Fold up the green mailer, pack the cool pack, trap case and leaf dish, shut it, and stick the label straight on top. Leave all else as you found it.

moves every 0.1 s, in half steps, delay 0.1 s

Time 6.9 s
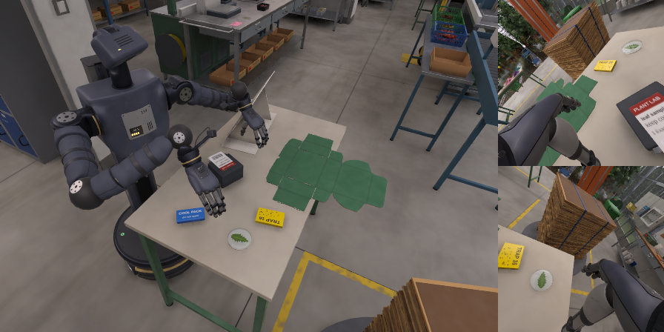C543 R475669400500600500571500429096t515488623i521606624m504606625r487607622l472604602e390653388 L508688506500600500429500571096t515512623i521394624m504394625r487393622l472396602e480689585

hold
R500496500 L500496500
R500484500e500484500 L500484500e500484500
R500468500e500468500 L500468500e498468499
R498454499e500456500 L498454499e500454500
R497446501e502450501 L498446499e506448500
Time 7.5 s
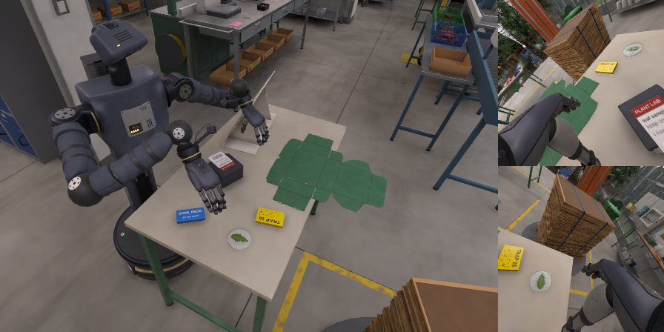C543 R475663400500600500571500429096t515488623i521606624m504606625r487607622l472604602e390647388 L508682506500600500429500571096t515512623i521394624m504394625r487393622l472396602e481683585

R500448500e502452501 L500448500e506450500
R500456500e500456500 L500456500e502458501
R500460500e500460500 L500460500e498462499
R500456500e500458500 L500456500e500458500
R500458500e500458500 L500458500e500458500
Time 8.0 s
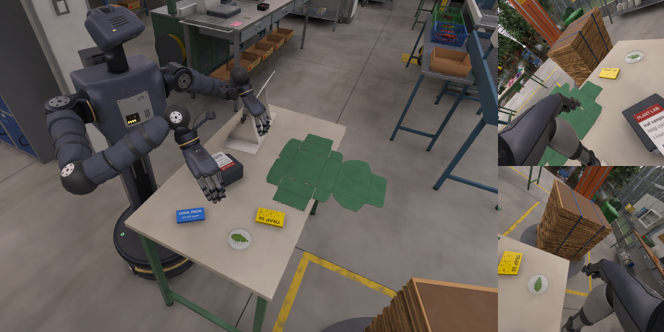C543 R475651400500600500571500429096t515488623i521606624m504606625r487607622l472604602e390637388 L508670506500600500429500571096t515512623i521394624m504394625r487393622l472396602e481673585

R500460500e500460500 L500462500e497460501
R500464500e498460499 L500464500e496462501
R500472500e496466499 L500470500e491468501
R498486499 L498484499
hold
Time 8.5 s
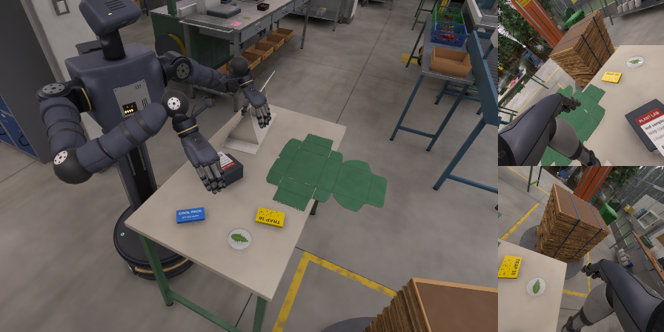C543 R475642400500600500571500429096t515488623i521606624m504606625r487607622l472604602e390627388 L509661506500600500429500571096t515512623i521394624m504394625r487393622l472396602e481663585

hold
hold
hold
R487528513500508500500t500502501i500498501m500498500r500498500l500498501
R475562525500516500500t500505501i500495501m500495500r500495500l500497502
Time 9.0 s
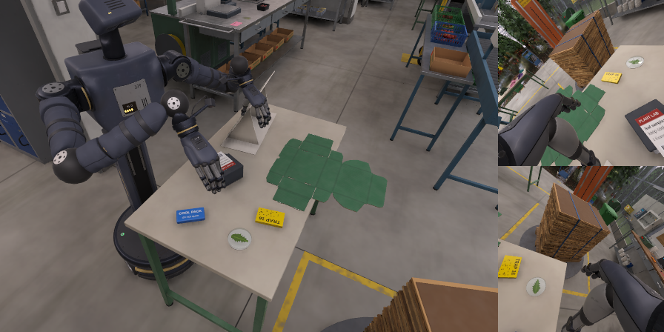C543 R475642400500600500570500429096t515488623i521606624m504606625r487607622l472604602e390626388 L508661506500600500429500571096t515512623i521394624m504394625r487393622l472396602e480662585

R469582534500522500500t500504501m500495500r500495500
R467584535500524500500t500506501i500494500m500495500r500495500
R466588537500522500500t500502500i500499500m500499500r500496500l500496502e489534501
R466588537500522500500t500511502i500495501m500498500e490518499
R467586535500524500500t500501500i500499500m500497500l500498501e496504499
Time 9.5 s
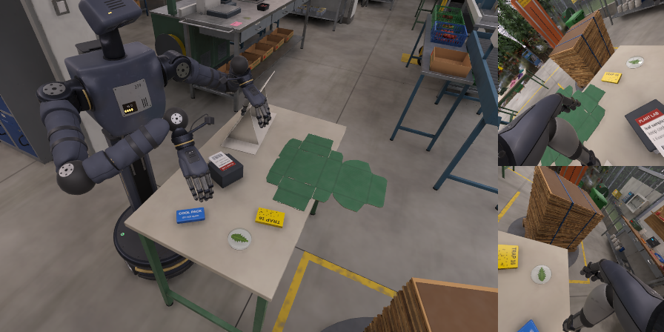C543 R467665410500600500555500416089t515495625i521599625m504600625r488599622l472599605e387638388 L508661506500600500429500571096t515512623i521394624m504394625r487393622l472396602e480662585

R465586535502524501500t500507501i500495501e500500500
R465586535502524501500t500515501i500492501m500495500e507500504
R467586535500522500500t500497499i500501499m500499500e513508511
R466588537500522500500i500504499m500501500e517506512
R467588535502524501500i500506499e521502513
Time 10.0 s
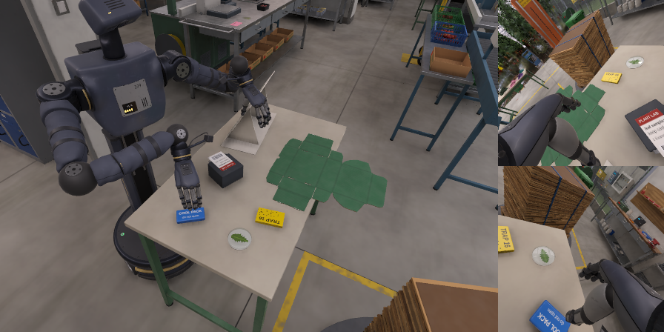C543 R458688419500600500536500407076t515504626i521593626m504596625r488598622l472599605e388639389 L508661506500600500429500571096t515512623i521394624m504394625r487393622l472396602e480662585

R470586532502522501500m500501500e518520517
R473586529500518500500e514540522
R482582517499512502500
R493572508
R497546501
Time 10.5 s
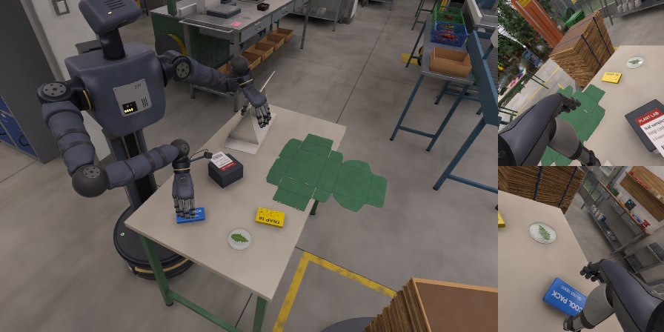C543 R451711426500600500520500402086t515496624i521597625m504597625r488598622l472599605e391646394 L508661506500600500429500571096t515512623i521394624m504394625r487393622l472396602e480662585

hold
hold
hold
hold
R500512500t500505500i500496500m500496500r500496500l501499501
R500526500i500495500m500495500r500495500l501498501
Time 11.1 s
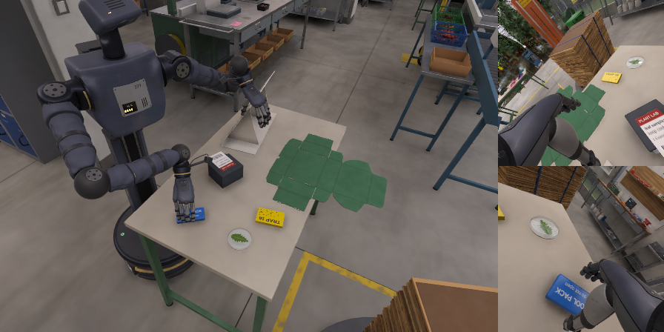C543 R451715426500600500520500402086t515496624i521597625m504597625r488598622l472599605e391650395 L508661506500600500429500571096t515512623i521394624m504394625r487393622l472396602e480662585

R498534499t500505500i500495500m500495500r500495500l500497502
R498530499t500505500i500498500m500499500r500496500l500496502
R500518500t500516500i500492500m500496500
R500506500t500505500i500497500m500498500
Rt500497500i500501500
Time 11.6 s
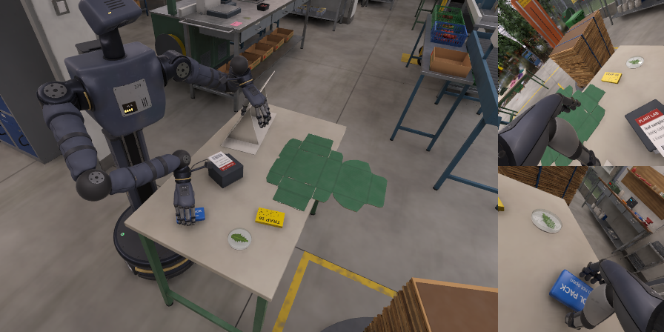C543 R451722426500600500520500402069t515507625i521590625m504592625r488592622l472594608e391653396 L508661506500600500429500571096t515512623i521394624m504394625r487393622l472396602e480662585

Ri500503500
hold
Rt500504500i500496500m500496500r500496500l500497501
Rt500504500m500495500r500495500l500496501
Rt500504500i500495500m500495500r500495500l500495501
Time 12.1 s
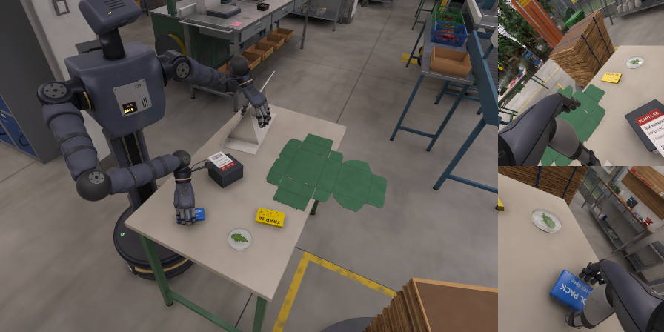C543 R451722426500600500520500402067t515507625i521588625m504588625r488589622l473591609e391653396 L508661506500600500429500571096t515512623i521394624m504394625r487393622l472396602e480662585

Rt500504500i500495500m500495500r500495500l500494500
Ri500495500m500495500r500495500l500494500
Rt500504500i500495500m500495500r500495500l500495500
Rt500504500i500495500m500495500r500495500l500495500
Rt499500500i500499500m499500500r500494500l500496500
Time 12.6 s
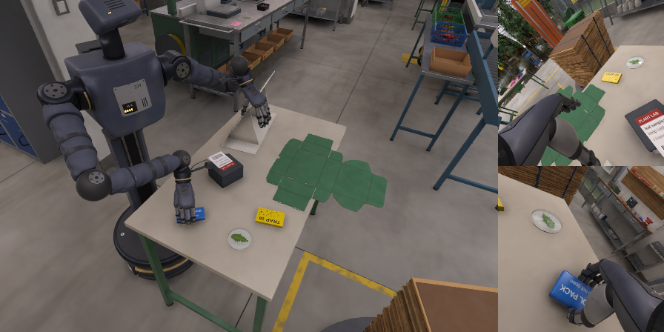C543 R451722426500600500520500402056t515510625i521581626m504581625r488581622l473581609e391653396 L508661506500600500429500571096t515512623i521394624m504394625r487393622l472396602e480662585

Rt500506500i500498500m500499500r500496500
Rt500513499i500496500r500499500
Rt500517498i500494499m500497499r500499500
Rt500515498
Rt500515498i500491499m500494499l500498500
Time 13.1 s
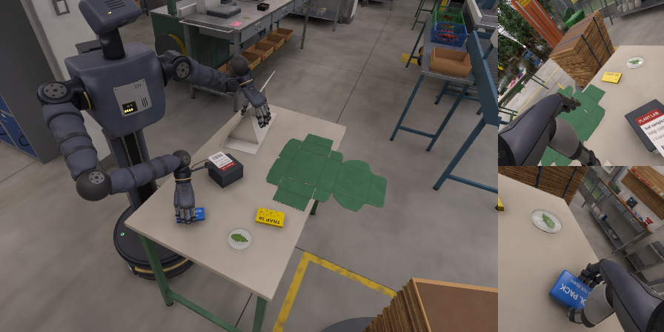C543 R451722426500600500520500402054t516513624i521581625m504581625r487580622l473579609e391653396 L508661506500600500429500571096t515512623i521394624m504394625r487393622l472396602e480662585

hold
hold
R500466500t499515498e503480492
R502434501e504464487
R513420506501488498500e507454485
R525426513500476500500 L499500502
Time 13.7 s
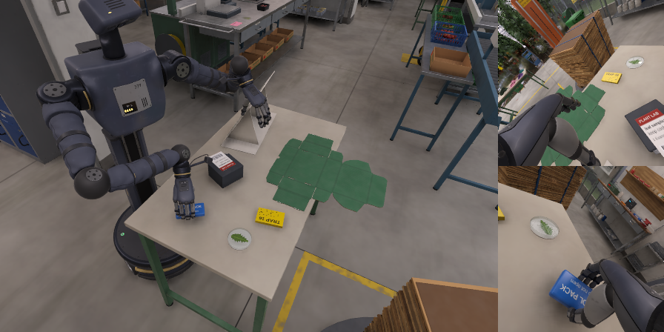C543 R451713426500600500521500402053t515512624i521580625m504580625r487580622l472577609e391649395 L508661506500600500429500571096t515512623i521394624m504394625r487393622l472396602e480662585

R543450517500460500500
R556478521500450500500
R562494523500444500500
R563498526500442500500e514476503
R561498525500442500500e515478505
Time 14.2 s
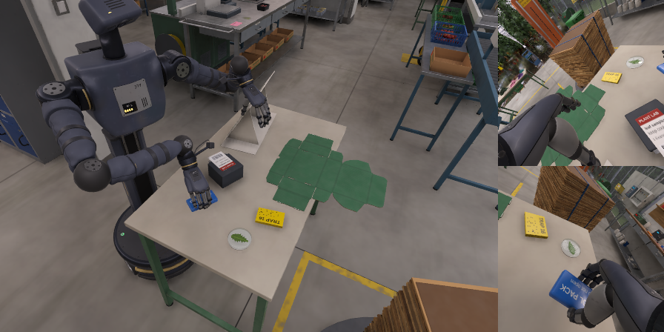C543 R464705431499600500559500419053t515512624i521580625m504580625r487580622l472577609e394641394 L508661506500600500429500571096t515512623i521394624m504394625r487393622l472396602e480662585

R561498525501444498500e513480504
R563500526501444498500e515482507
R563500526501442498500
R561498525500442500500
R561502525500444500500
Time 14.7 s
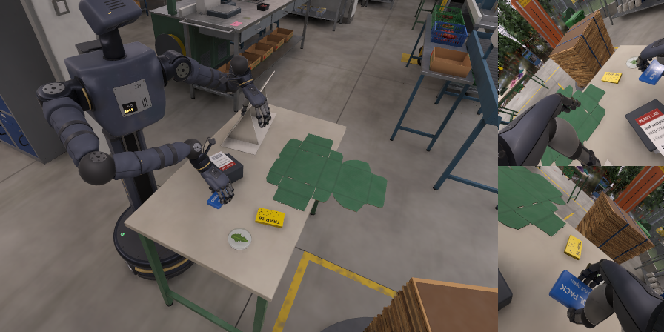C543 R481704438499600500592500460053t515512624i521580625m504580625r487580622l472577609e399635396 L508661506500600500429500571096t515512623i521394624m504394625r487393622l472396602e480662585

R558512522501448498500
R552528520503454499500e525506525
R532552513503470499500e518522523
R513570506501488498500e508540520
R499572502e501544515
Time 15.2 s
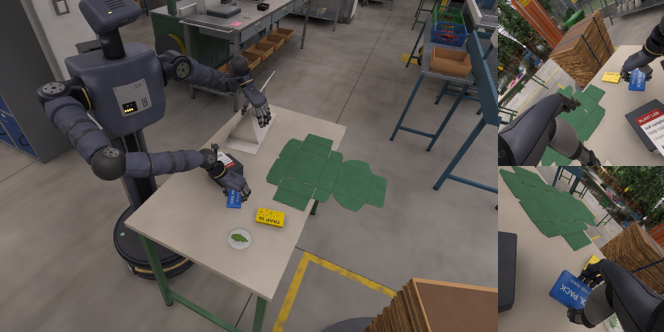C543 R494712443499600500600501498053t515512624i521580625m504580625r487580622l472577609e405636401 L508661506500600500429500571096t515512623i521394624m504394625r487393622l472396602e480662585

R498554499
R498530499
hold
hold
hold
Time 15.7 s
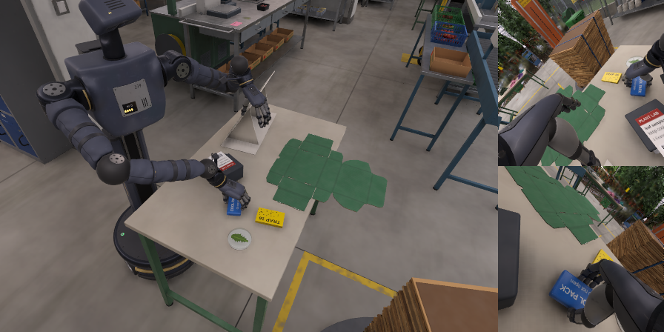C543 R494722443500600500600500498053t515512624i521580625m504580625r487580622l472577609e405644404 L508661506500600500429500571096t515512623i521394624m504394625r487393622l472396602e480662585

Rt500508500i500496500m500498500r500499500
R500500500t499500500i500499500m500499500r500499500
Rt500499500i500501500m500501500r500502500l500502500
Rt500498500i500503500m500503500r500503500l500503500
Rt500497500i500504500m500504500r500505500l500505500
Rt500496500i500505500m500505500r500506500l500509500
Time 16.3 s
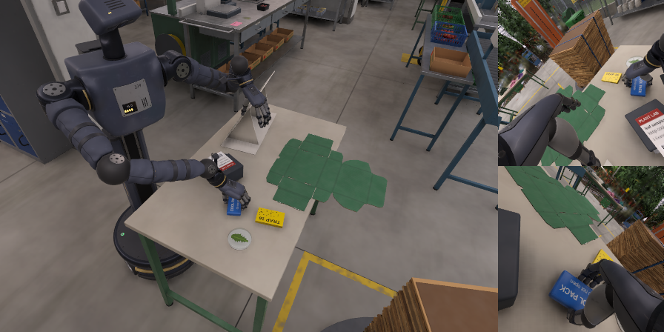C543 R494722443500600500600500498057t515510624i521582625m504582626r487582622l472578609e405644404 L508661506500600500429500571096t515512623i521394624m504394625r487393622l472396602e480662585

Rt500497500l500509500
Rt500499500
Rl500502500
hold
hold
R499460497 L516472478503504503500t500492501i500508501m500508500r500508500l500506503
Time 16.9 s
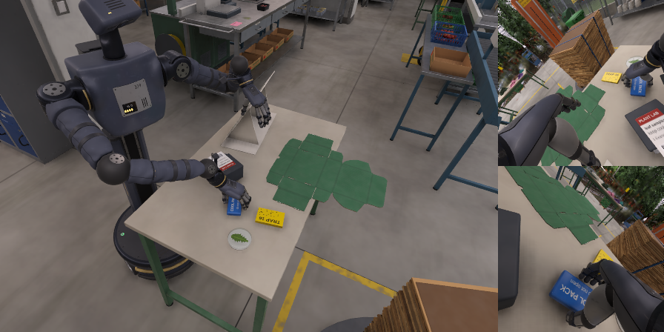C543 R494722443500600500600500498065t515506624i521587625m504587626r487588622l472589609e405644404 L508661506500600500429500571096t515512623i521394624m504394625r487393622l472396602e480662585

R496426494 L534444457507506504500t500489501i500512501m500512500r500512500l500509505e572386493
R484430484500504500500 L538438456507504504500t500488501i500513501m500512500r500512500e565374495
R471454473500506500500 L532450467504502506500t500488500i500511500m500512500r500512500l501506503e544408488
R466464469500508500500 L529454470503502505500t500488500i500511500m500512500r500512500l501509503e538458462
R462466464500510500500 L532452467503504503500t500488500i500510500m500512500r500512500l501510502
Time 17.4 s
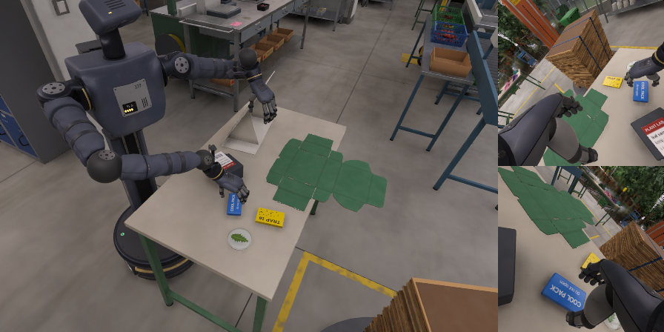C543 R490709440500600500600500495065t515506624i521587625m504587626r487588622l472589609e401636398 L515650498496600505432494573074t515498625i521410626m504408625r488408622l472405607e493641583

R451470452502512501500e453474459 L542448451506506506500t500493500r500507500l500509501
R437472436501514503500e438472452 L551452437510508508500t500489500i500505500m500502500r500505500l499505499e551490386
R429470429499516502500e426472450 L559476425512510508500t500499500m500504500r500504500l499497498e540466406
R425468428500518500500e421476454 L564504423512508508500t500497500i500504500m500504500r500504500l500501499e528470417
R424468430500518500500e419478460 L562526428510508508500t501488498i500508499m500505499l500504500
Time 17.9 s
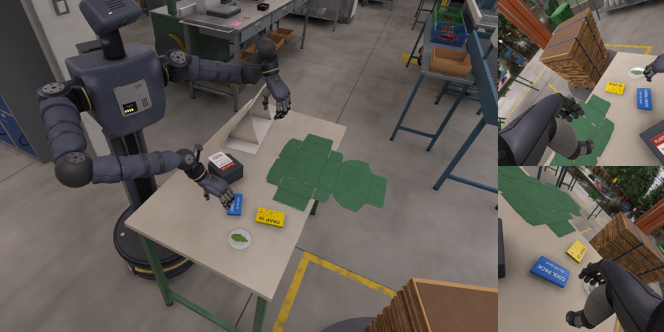C543 R474700424500600500598500482065t515506624i521587625m504587626r487588622l472589609e382628384 L529640482489598514438482576048t515484625i521421626m504421625r488421622l472416609e506635554

R426468431499518502500e417478465 L554536440508508507500t502471493i500516497m500507498l500505500
R427468429501518503500e415478471 L533526465t500502500i500499500m500501500
R425468428502518501500e409474476 Le501504492
R423468429500518500500e408474479 L499502502m500497501
R424466432499518502500
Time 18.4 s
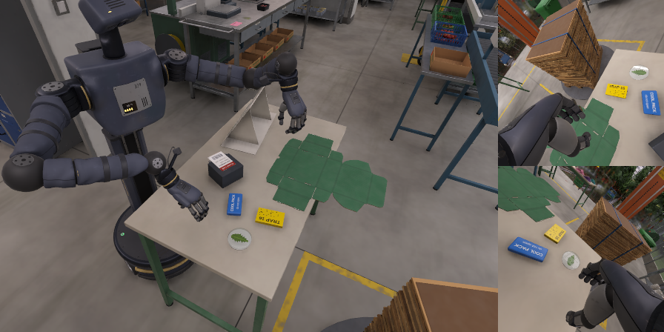C543 R456692407500600500594500467065t515506624i521587625m504587626r487588622l472589609e363623377 L538645472485597520442475578036t516476624i521426625m504425625r488423622l472421609e507635544

R427466429499518502500
R428468427500518500500
R425470428500518500500
R424468430499518502500e412482510
R429470434499518502500e422486514
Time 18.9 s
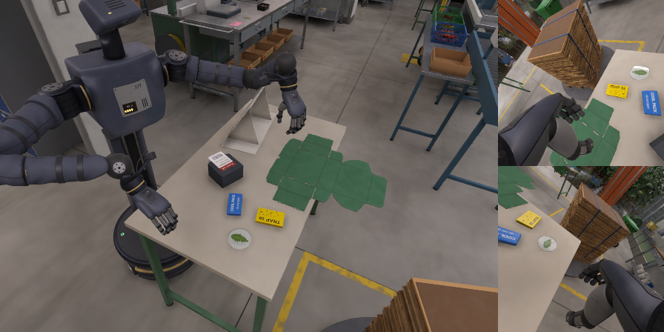C543 R436683388500600500587500451065t515506624i521587625m504587626r487588622l472589609e337619376 L538645472486597519442476578044t515483624i521424625m504424625r488423622l472421609e507635544

R441474442500514500500e434490516
R467486468500508500500
R489494490
R500500500
hold
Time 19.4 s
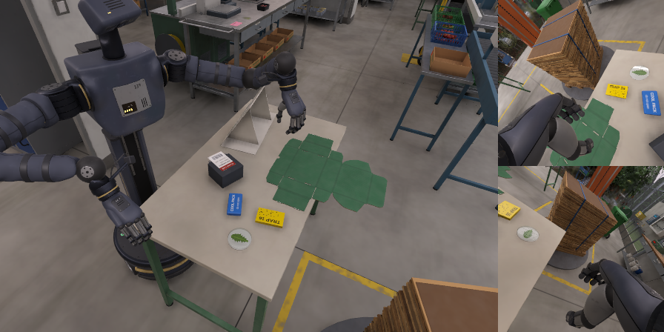C543 R423678376500600500582500442065t515506624i521587625m504587626r487588622l472589609e323617379 L537645472486597519442476578044t515483624i521424625m504424625r488423622l472421609e507635544

hold
hold
L498498499
hold
hold
hold
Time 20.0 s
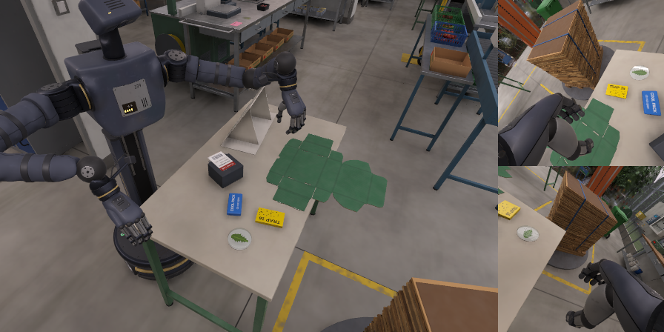C543 R423678376500600500582500443065t515506624i521587625m504587626r487588622l472589609e324617379 L538645472486597519442476578044t515483624i521424625m504424625r488423622l472421609e507635544

B500500504
B500500513
B500500527
R503498503 L501500504 B500500541
R505498504 B500500552
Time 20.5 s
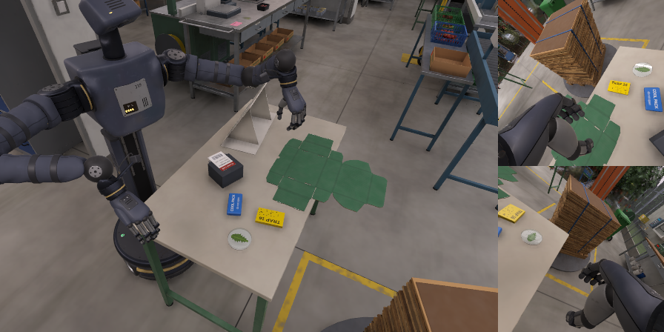C543 R430678379500600500585500447065t515506624i521587625m504587626r487588622l472589609e328617378 L539645480485597519438476575044t515483624i521424625m504424625r488423622l472421609e506635549

L503500505 B500500561
B500500569
R500500500 L499500502 B500500574
B500500576
B500500576
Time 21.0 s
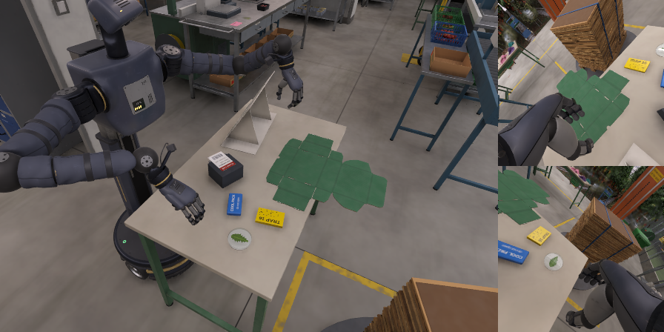C543 R461678397500600500595500469065t515506624i521587625m504587626r487588622l472589609e361617371 L542645522481597514422476557044t515483624i521424625m504424625r488423622l472421609e494635579

B500500574
B500500569
B500500561
B500500551
B500500540
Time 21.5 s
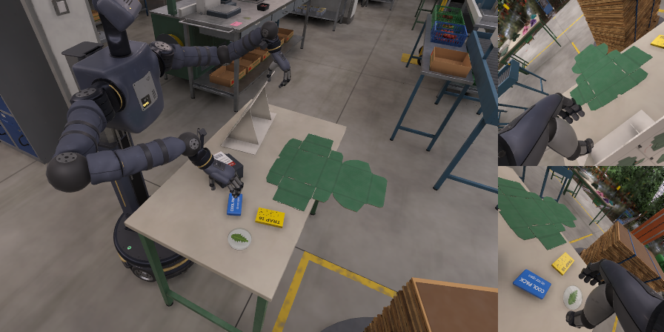C543 R488678425500600500600500496065t515506624i521587625m504587626r487588622l472589609e403617373 L532645567478597508409476534044t515483624i521424625m504424625r488423622l472421609e468635611

R499500497 B500500527
L501498496 B500500514
R497500495 L502498494
hold
L499500497
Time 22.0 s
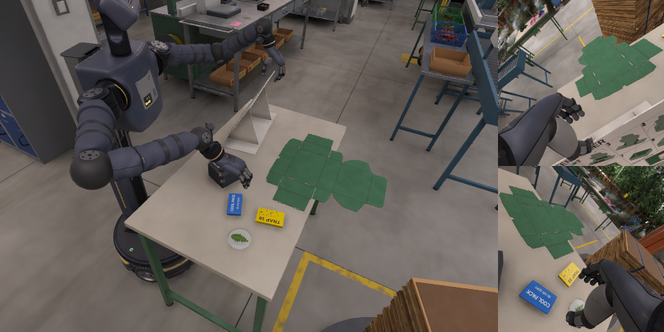C543 R493678430500600500600500501065t515506624i521587625m504587626r487588622l472589609e410617375 L529645575477597507407476529044t515483624i521424625m504424625r488423622l472421609e463635616

hold
hold
hold
hold
L498502499t500499500i500501500r500501500l500501500
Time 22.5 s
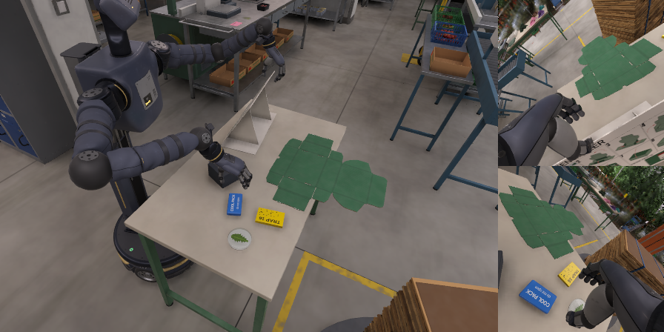C543 R492678430500600500600500501065t515506624i521587625m504587626r487588622l472589609e410617374 L529645575477597507407476529044t515483624i521424625m504424625r488423622l472421609e463635616

L490518503t500495500i500505500m500505500r500505500l500505500
L482534509r500505500l500506500
L477544511t500495500i500505500m500505500r500505500l500505500
L478544509500502500500t500499500i500501500m500499500r500503500
L478542509t500490498i500506499m500502499
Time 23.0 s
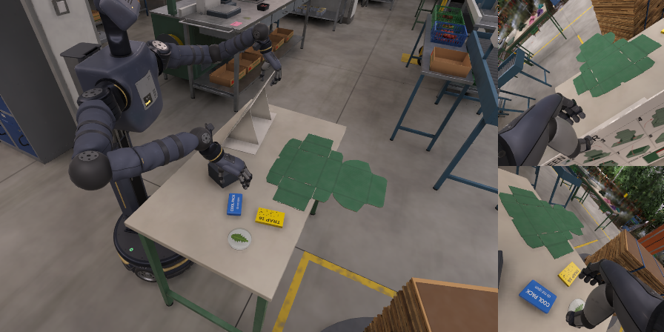C543 R492678430500600500600500501065t515506624i521587625m504587626r487588622l472589609e410617374 L526652576477597508408476529034t515478624i521429625m504429625r488429622l472427609e459638619

L478542507t500498500i500501500m500502500
L478544509t500493499i500505499m500503500
L478542509t500503501i500499501m500501501
L485524506i500499500
L496508501
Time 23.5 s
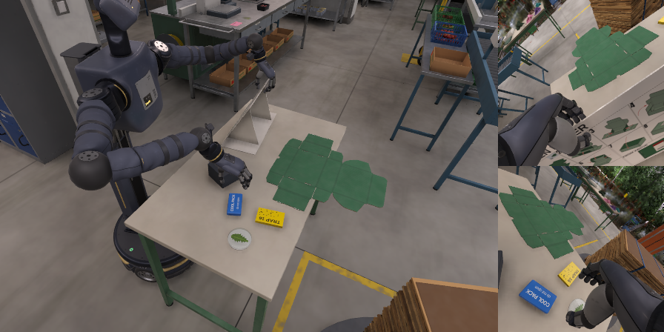C543 R492678430500600500600500501065t515506624i521587625m504587626r487588622l472589609e410617374 L520663579477597508408476530026t515473624i521432625m504431625r488430622l472428609e451642626

Li500499500
hold
hold
hold
L499500502
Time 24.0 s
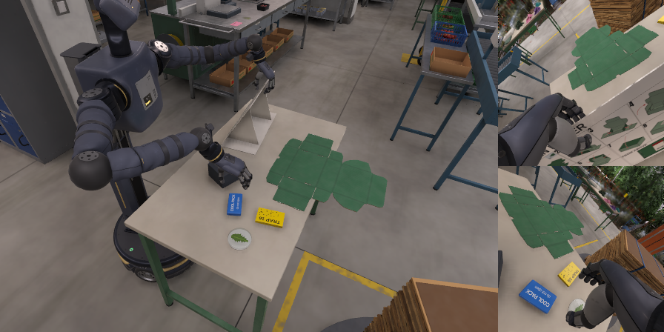C543 R492678430500600500600500501065t515506624i521587625m504587626r487588622l472589609e410617374 L520664578477597508408476530030t515475624i521431625m504431626r488430622l472428609e450643626

L501500503
hold
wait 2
Lt500495500i500505500m500506500r500505500l500505500
hold
Lt500495500i500506500m500506500r500505500l500505500
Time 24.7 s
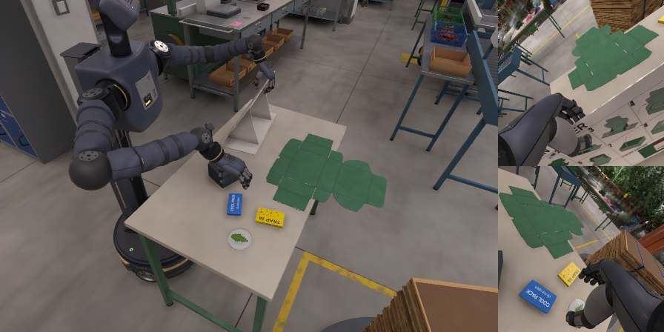C543 R492678430500600500600500501065t515506624i521587625m504587626r487588622l472589609e410617374 L520664579477597508408476530028t515474624i521432626m504432626r488431622l472429609e450643626

Lt500496500i500506500m500506500r500505500l500505500
Lt500496500i500506500m500506500r500505500l500505500
Lt500496500i500506500m500506500r500505500l500505500
Lt499496500i500506500m500506500r500505500l500505500
Lt499496500i500506500m500506500r500505500l500505500
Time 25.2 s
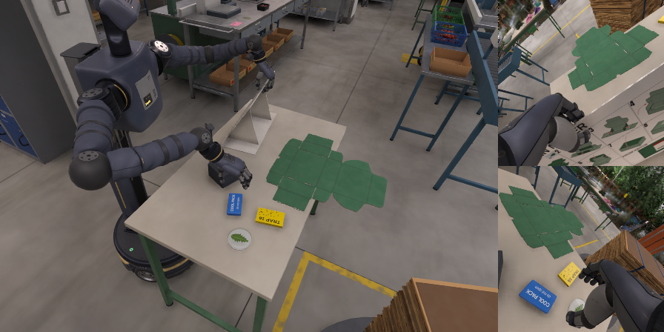C543 R492678430500600500600500501065t515506624i521587625m504587626r487588622l472589609e410617374 L520664579477597508408476530010t516467624i521441626m504442626r488440622l472437609e450643626

Lt500496500i500506499m500501499r500505500l501505500
Lt500495500r500505500l501505500
Lt500495500i500501500r500505500l500505500
Lt501495498i500503499m500503500r500507500l500501500
Lt502487495i499508497m500505499r500503499l501502499
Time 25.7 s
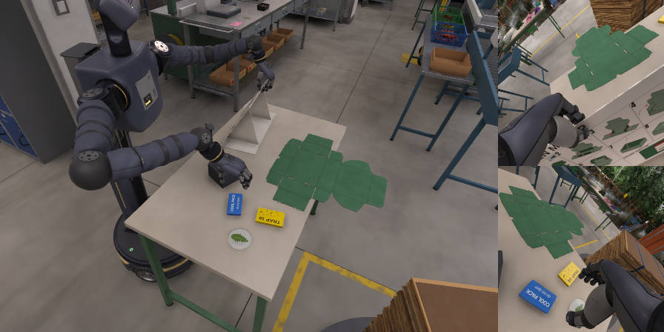C543 R492678430500600500600500501065t515506624i521587625m504587626r487588622l472589609e410617374 L520664579477597508408476530002t515463625i521447626m504445625r487447622l472444610e450643626

Lt502479491i499511495m500507498r501504498l501502499
L500500500500500500500t502479491i499511495r501505498
L489494502t502479492i499511496m500505498r501504498l501501500
L472484507
L458476513t502479492r501505498
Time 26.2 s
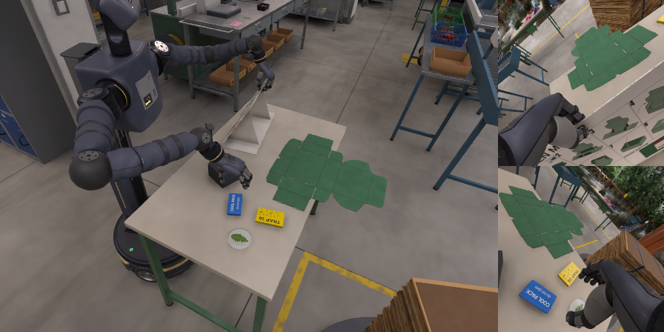C543 R492678430500600500600500501065t515506624i521587625m504587626r487588622l472589609e410617374 L519663579477597508408476531000t515461624i521448625m504448625r487448623l472445609e449643626

L452474516i499512495r500504498l500501500
L450472517
L450468517
L457454515
L469434511
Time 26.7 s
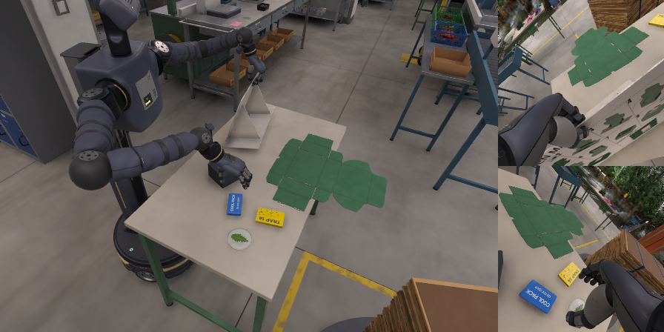C543 R492678430500600500600500501065t515506624i521587625m504587626r487588622l472589609e410617374 L507657583477597508408476530000t515461624i521449626m503449625r487449622l473446609e441638634

L482418504
L494410500e532470487
L501410498e534456486
L500414500e530452487
L498436499e523464489
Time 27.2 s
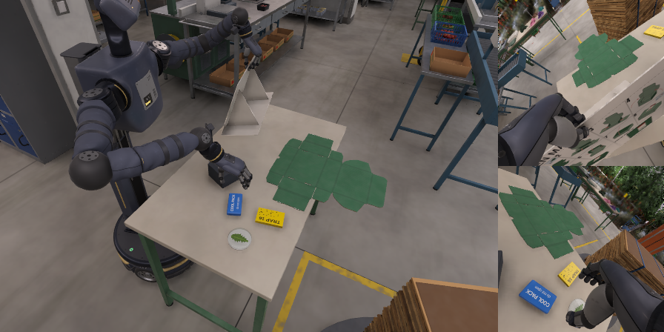C543 R492678430500600500600500501065t515506624i521587625m504587626r487588622l472589609e410617374 L503636585477597508408476530000t515462624i521448626m504449625r487450621l473446609e444630633

L498468499e510482495
hold
hold
hold
hold
